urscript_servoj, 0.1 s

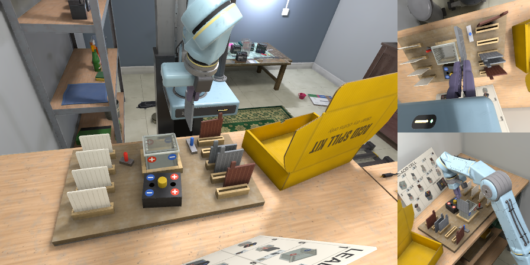R joints 11 31 -1 75 -41 113 -50, 550 -118 240, -32 -1 -95, -2 100 -1, 4. Torso joints 484. Camera 1003 -245 513, -74 24 -63, 25 97 8
servoj([0.1988, 0.5387, -0.0116, 1.3104, -0.7192, 1.9698, -0.8658])
rq_move(240)
set_torso([0.484])

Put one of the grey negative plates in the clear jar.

servoj([0.2144, 0.5298, 0.0464, 1.3162, -0.8255, 1.9085, -1.1817])
rq_move(255)
